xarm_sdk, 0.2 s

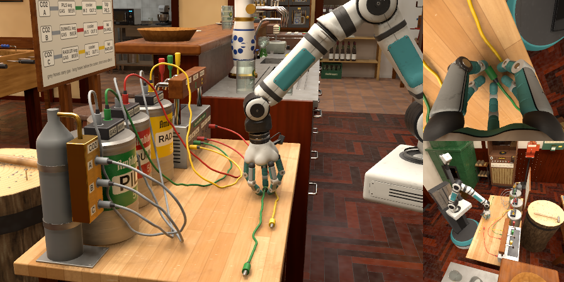R 458 198 21, -6 -14 -99, -46 88 -10, 37, tips 0 -30 148, 24 -8 147, 15 20 147, -14 20 147, -24 -8 147. Base. Camera -204 1411 547, 56 -79 -27, -82 -58 0
arm.set_servo_cartesian([458.5, 198.0, 20.6, -174.3, -7.0, -153.3])
arm.set_gripper_position(199)
arm.move_thumb(0.0, -30.1, 147.8)
arm.move_index(23.6, -7.7, 147.0)
arm.move_middle(14.6, 19.7, 146.9)
arm.move_ring(-14.4, 20.2, 146.6)
arm.move_little(-24.1, -7.9, 146.5)
base.move(0.0, 0.0, 0.0)

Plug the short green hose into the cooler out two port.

arm.set_servo_cartesian([455.9, 198.4, 14.5, -173.0, -2.0, -152.9])
arm.set_gripper_position(149)
arm.move_thumb(0.0, -24.6, 144.7)
arm.move_index(17.0, -5.7, 144.0)
arm.move_middle(11.8, 16.0, 143.9)
arm.move_ring(-12.0, 16.8, 144.0)
arm.move_little(-20.7, -6.9, 144.0)
base.move(0.1, 0.3, 0.0)
